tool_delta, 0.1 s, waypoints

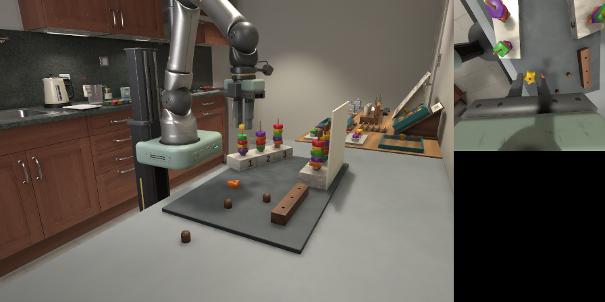R 44 152 779, 0 100 -1, 66 0 -75, 26. Base. Camera 314, 0 28 96, 100 2 0

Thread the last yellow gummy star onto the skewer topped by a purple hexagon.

R546482481500501496499 B500499500
